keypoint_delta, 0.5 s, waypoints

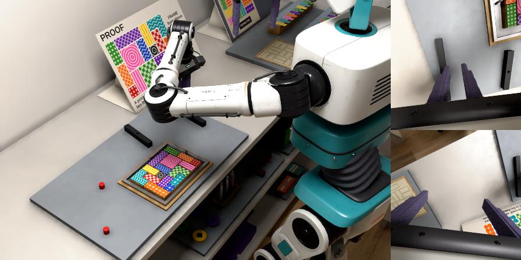R 196 729 1432, -1 100 1, -92 -1 -38, 128. L -50 900 1231, -3 100 -5, -66 -6 -75, 26. Base. Camera 992, 0 63 77, 100 0 0

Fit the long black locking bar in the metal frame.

R500500500 L501518535506504513508499511 B500500500
